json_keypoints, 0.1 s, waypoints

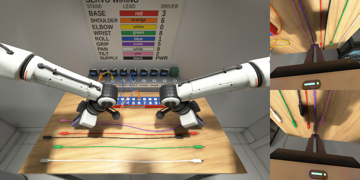R 397 -289 845, 2 -69 -72, 100 -1 3, 11. L 397 264 844, 2 69 -73, -100 0 -3, 11. Base. Head 0 46. Camera 151 0 1305, 70 0 -72, 0 -100 0
{"right": {"points": [395.0, -206.0, 931.5, 381.9, -288.8, 844.2, 412.6, -289.1, 845.3]}, "left": {"points": [394.2, 181.9, 931.1, 381.4, 264.4, 843.6, 412.0, 264.4, 844.4]}, "base": [0.0, 0.0, 0.000], "head": [0.001, 0.798]}

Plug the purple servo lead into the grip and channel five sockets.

{"right": {"points": [408.4, -207.0, 986.4, 422.0, -275.2, 888.1, 441.5, -277.0, 894.2]}, "left": {"points": [407.6, 189.5, 994.3, 414.7, 250.0, 890.4, 434.1, 251.8, 894.8]}, "head": [0.003, 0.794]}
